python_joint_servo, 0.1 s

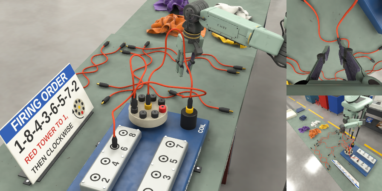R joints -97 109 77 115 69 86 -155, 595 240 128, 12 -2 -99, 71 70 7, 28. Torso joints 619. Base. Camera 175 1500 911, 35 -75 -57, -90 -43 0
arm.servo_j([-1.697, 1.900, 1.352, 2.010, 1.208, 1.501, -2.707])
arm.gripper.move(0.028)
torso.move(0.619)
base.move(0.000, 0.000, 0.000)

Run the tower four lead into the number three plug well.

arm.servo_j([-1.649, 1.893, 1.445, 1.952, 1.225, 1.449, -2.899])
